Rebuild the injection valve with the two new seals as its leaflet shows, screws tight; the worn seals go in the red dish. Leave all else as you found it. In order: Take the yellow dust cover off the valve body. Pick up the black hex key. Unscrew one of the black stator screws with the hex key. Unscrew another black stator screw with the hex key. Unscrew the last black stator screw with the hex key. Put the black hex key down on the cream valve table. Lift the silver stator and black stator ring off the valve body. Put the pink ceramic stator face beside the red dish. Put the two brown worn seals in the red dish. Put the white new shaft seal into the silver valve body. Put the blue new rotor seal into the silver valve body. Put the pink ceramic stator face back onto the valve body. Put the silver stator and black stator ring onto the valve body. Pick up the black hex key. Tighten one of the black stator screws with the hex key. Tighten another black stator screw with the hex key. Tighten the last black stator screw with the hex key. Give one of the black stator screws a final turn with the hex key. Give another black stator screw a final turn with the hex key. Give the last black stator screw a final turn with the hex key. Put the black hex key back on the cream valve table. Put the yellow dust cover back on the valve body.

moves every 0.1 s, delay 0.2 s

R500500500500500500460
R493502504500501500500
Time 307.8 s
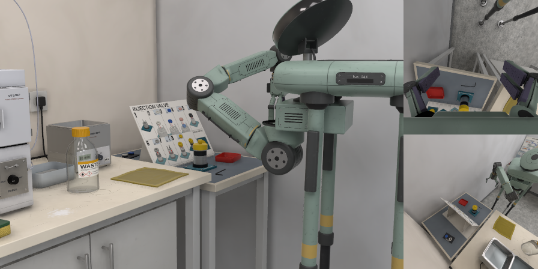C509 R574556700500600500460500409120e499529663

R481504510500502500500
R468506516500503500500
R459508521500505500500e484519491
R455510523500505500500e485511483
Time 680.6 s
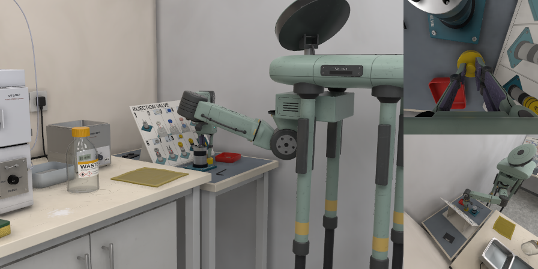C509 R505604771500600500412500548019e491541681

hold
hold
hold
R500481500e502495500
R500463499e505487498
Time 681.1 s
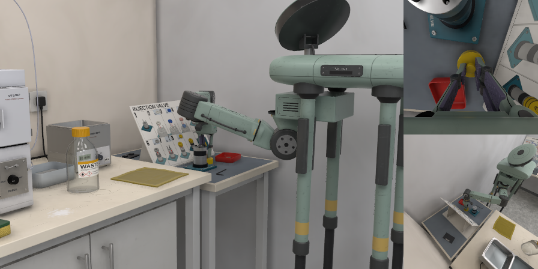C509 R505604771500600500412500548018e491541681

R498456491e505482492
R496459484
R495461481
R495463479
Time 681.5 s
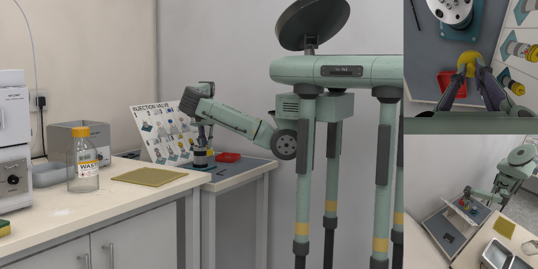C509 R505592769500600500412500548018e493537680

R493473472
R491486464
R489496459
R490501459
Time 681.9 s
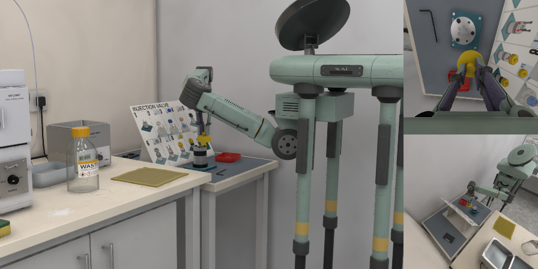C509 R502577760500600500412500548018e494530670

R494506475e497507476
R498510491
R500508500
hold
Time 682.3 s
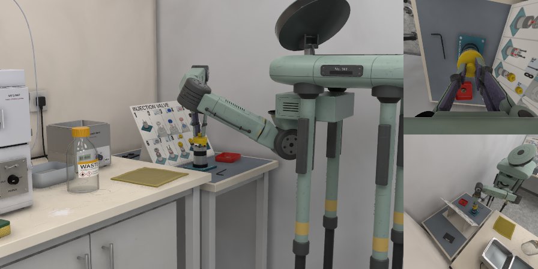C509 R498577744500600501412500548018e493530655

hold
hold
R500505501
R500511500
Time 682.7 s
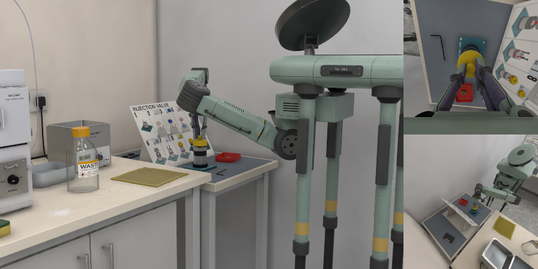C509 R498579744500600500412500548018e493531655

R500513500
R500512500
R500507500
hold
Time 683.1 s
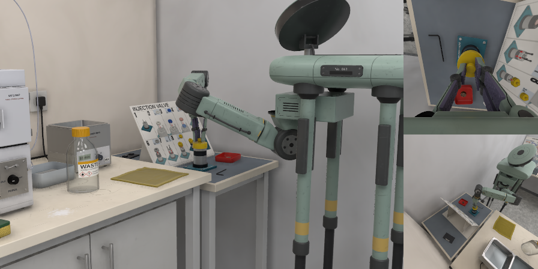C509 R498582744500600500412500548018e492533655

hold
R500504500500500500532
hold
hold
hold
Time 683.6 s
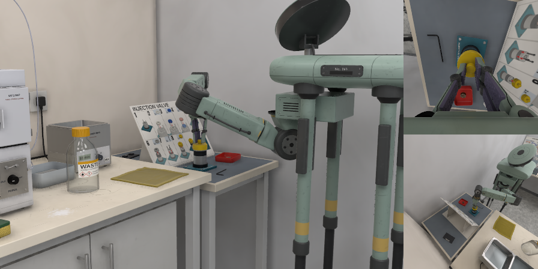C509 R498583744500600500412500548018e492533655

hold
hold
hold
hold
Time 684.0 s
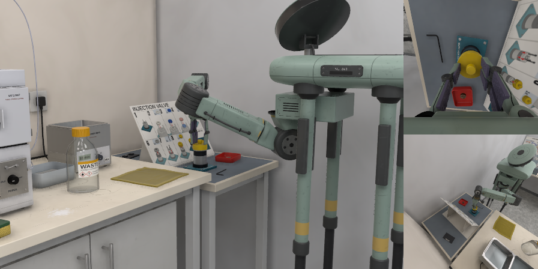C509 R498584744500600500412500548047e492533655

R500489500
R500471500
R500461500
R500465500
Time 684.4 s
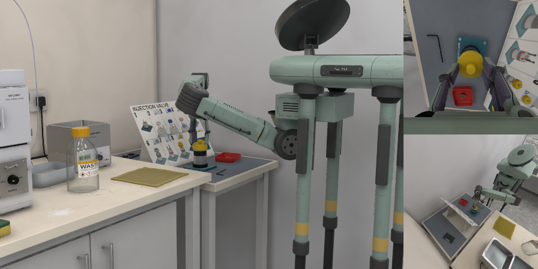C509 R498583744500600500412500548050e492533655

R500476500
R500487500
R500494500
hold
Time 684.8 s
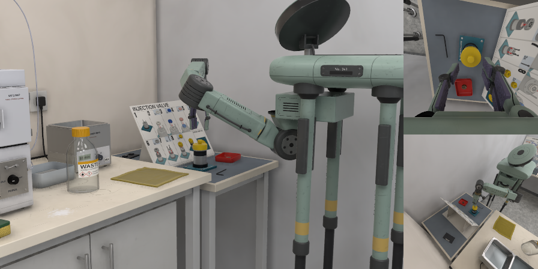C509 R498568744500600500412500548050e496526656

hold
hold
hold
hold
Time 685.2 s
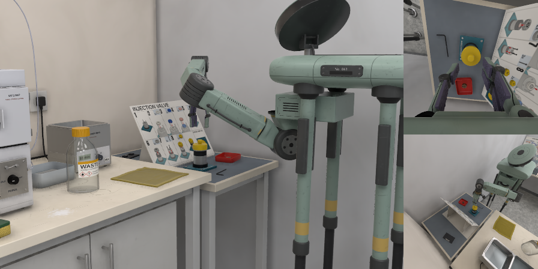C509 R498567744500600500412500548050e496526656

hold
hold
hold
hold
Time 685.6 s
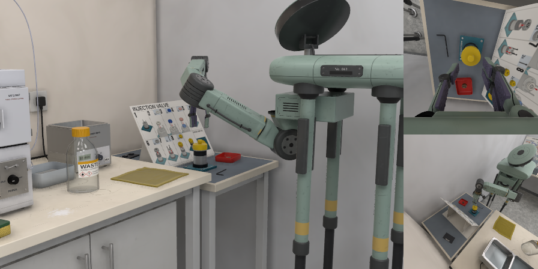C509 R498567744500600500412500548050e496526656

hold
hold
hold
hold
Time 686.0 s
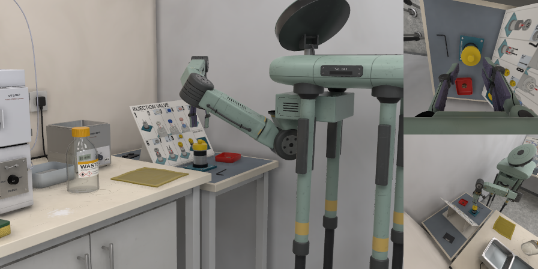C509 R498567744500600500412500548050e496526656

done
